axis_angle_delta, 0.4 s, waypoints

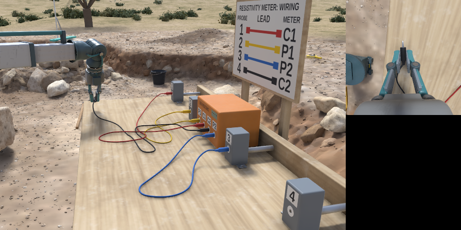R 654 458 58, -7 33 -94, 98 19 0, 12. Base. Camera 654 -941 411, 23 92 -30, 97 -24 0

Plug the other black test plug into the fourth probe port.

position: 4.3 -15.2 2.4; rotation: 0.01 -0.02 -1.00 16.8; gripper: 0.0
